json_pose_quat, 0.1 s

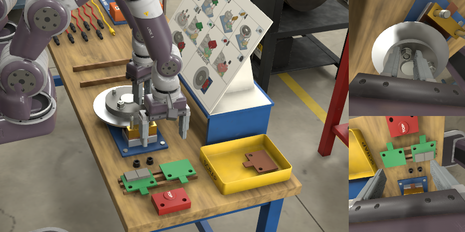R 373 -279 161, 0 0 -100, -100 5 0, 94. L 419 -22 104, 0 1 -100, -94 -35 0, 31. Base. Camera -112 -1325 1070, 35 72 -59, 91 -40 6
{"right": {"position": [0.373, -0.279, 0.161], "rotation": [0.001, -0.691, 0.723, -0.002], "gripper": 0.094}, "left": {"position": [0.419, -0.022, 0.104], "rotation": [0.003, -0.822, 0.569, 0.002], "gripper": 0.031}, "base": [0.000, 0.000, 0.000]}

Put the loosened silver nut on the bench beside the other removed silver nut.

{"left": {"position": [0.419, -0.022, 0.103], "rotation": [0.004, -0.670, 0.742, 0.002]}}
